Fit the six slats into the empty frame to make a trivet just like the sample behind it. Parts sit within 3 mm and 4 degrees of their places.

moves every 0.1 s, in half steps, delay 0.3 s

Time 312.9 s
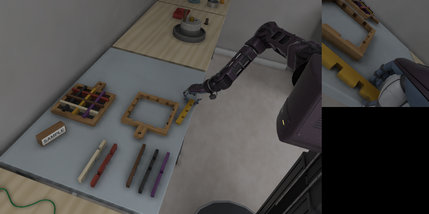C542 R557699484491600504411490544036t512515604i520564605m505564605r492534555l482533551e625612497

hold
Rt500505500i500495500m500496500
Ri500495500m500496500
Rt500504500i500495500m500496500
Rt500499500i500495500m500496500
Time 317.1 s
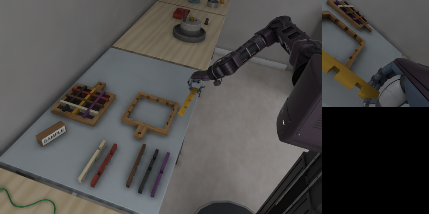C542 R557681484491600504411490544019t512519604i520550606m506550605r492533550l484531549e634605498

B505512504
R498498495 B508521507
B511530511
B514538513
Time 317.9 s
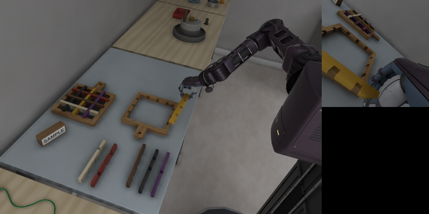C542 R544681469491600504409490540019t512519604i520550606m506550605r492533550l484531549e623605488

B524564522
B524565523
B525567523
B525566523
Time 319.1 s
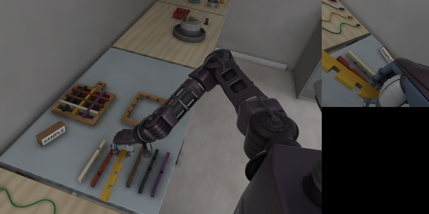C542 R485681385491600502403490524019t512519604i520550606m506550605r492533550l484531549e558605416

B506515505
B503507503
hold
hold
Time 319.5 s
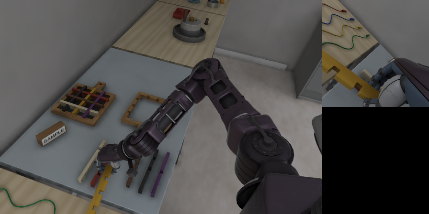C542 R475681367491600502403490520019t512519604i520550606m506550605r492533550l484531549e547604401

hold
hold
hold
hold
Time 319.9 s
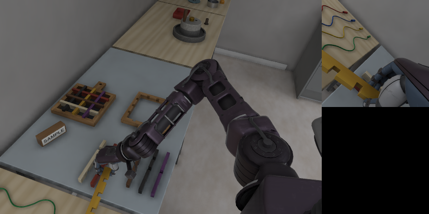C542 R475681367490600501402490520019t512519604i520550606m506550605r492533550l484531549e546604399

hold
R502492519499490488500
R502484538497478479500
R503484555497466470500
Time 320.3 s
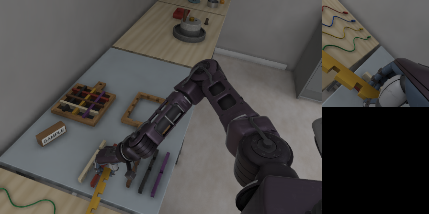C542 R475681366490600501402490520019t512519604i520550606m506550605r492533550l484531549e546605399

R504494562497460465500
R502498570499456460500
R500500573504452455500
R502500574507448452500
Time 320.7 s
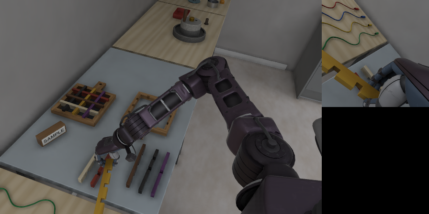C542 R476679375507600500400507502019t512519604i520550606m506550605r492533550l484531549e550602400

R502500574511446454500
R505500573516446457500
R507500574521448457500
R509502575526448459500e424500468
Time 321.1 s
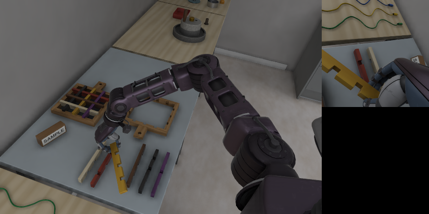C542 R477679392537593510412538470019t512519604i520550606m506550605r492533550l484531549e542600399

R508502577530448461500e432506465
R508502577534448465500e446512470
R512508577538446467500e459516474
R514518573540450472500
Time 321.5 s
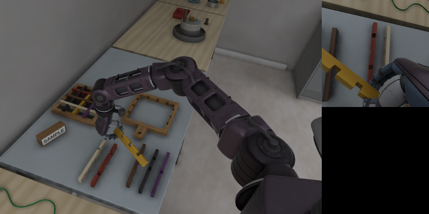C542 R479679409552576540443565451019t512519604i520550606m506550605r492533550l484531549e527601393

R513530566537454478500
R511542547527466484500
R508548526517480493500e491544487
R506538512508490497500e497540492
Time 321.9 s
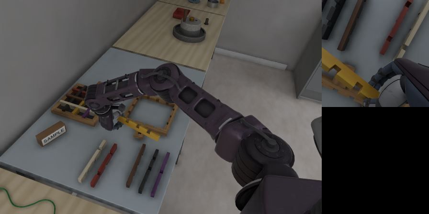C542 R480681426546550573477587456019t512519604i520550606m506550605r492533550l484531549e518604388

R504518502
hold
hold
hold
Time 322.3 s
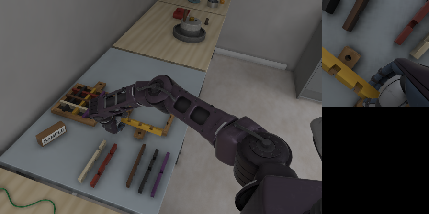C542 R481688432538540583487592462019t512519604i520550606m506550605r492533550l484531549e515612385

hold
hold
R503496499
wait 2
R504500497
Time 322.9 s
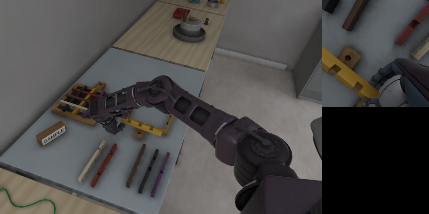C542 R481689432538540584487592463019t512519604i520550606m506550605r492533550l484531549e516612385

R504510495500496500500
R505520494500492500500
R505520494500492500500
R504516495
R501510498
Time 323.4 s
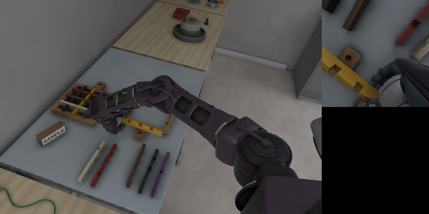C542 R481690432537540584487592462019t512519604i520550606m506550605r492533550l484531549e516612385

R501506498
hold
R502500496
hold
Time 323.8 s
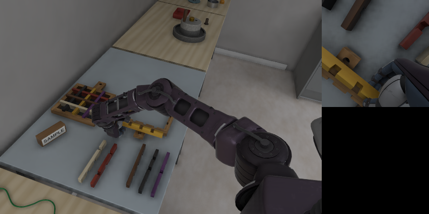C542 R482693431534540585489592462019t512519604i520550606m506550605r492533550l484531549e516614385

hold
Rt501500500i500504500m501504500l500499502
Rt501500500
Rt499500500i500504500m501504499
Rt500501500i500504500m500504499l501499501
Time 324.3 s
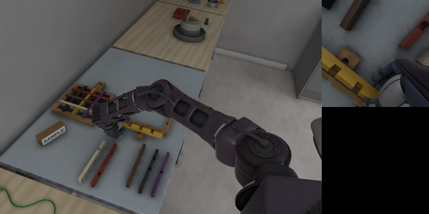C542 R482694431534540585489592462019t512519604i520550606m506550605r492533550l484531549e516615385

Rm500504500
Ri500501500
Rm500504502
Rm500505502
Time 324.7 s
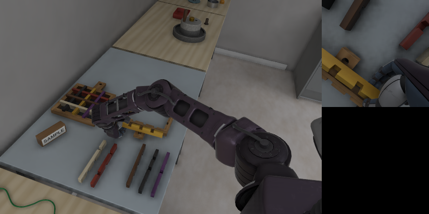C542 R482694431534540585489592462024t512518605i520555606m507555604r492533550l483529551e516615385

hold
Rm499503501
Rm499501499
Rm499500499
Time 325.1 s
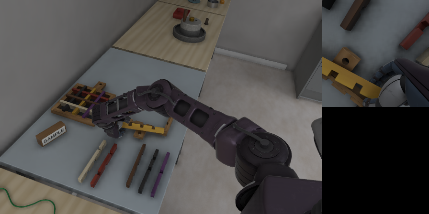C542 R482694431534540585489592462025t513519605i520556606m507557606r492533550l484529551e516615385

Rt500497500i500507499m499505499r499501504l499503498
Rt500496500m499507500
Rt500497500m499509500
Rm499509500r500500502l500501500
R499502497501500498500m499509500
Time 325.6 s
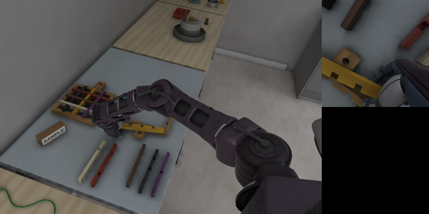C542 R482694431534540585489592462028t513518605i520559606m506558605r492534552l483530550e516615385

Rm500509500
Rr500500501l500501501
Rm500509501
Rm500510501
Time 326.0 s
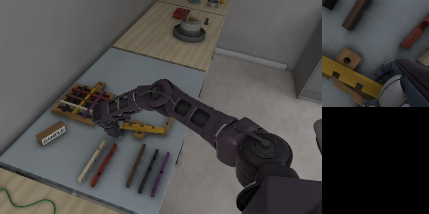C542 R482693431534540585489592462033t513516605i520563605m505561605r491534555l482532549e516615385

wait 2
R495504487m500510500
R492504479
R492502474m500511500
R491496473e500502500
R492482474
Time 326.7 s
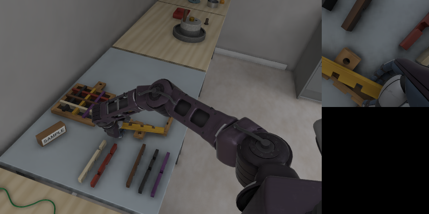C542 R482693430534540585489592462034t513516605i520563605m505562605r491534555l482533550e516615385

R493466477m500508501
R496446480m500501501
R498440486m500494500
R502458492m500492500
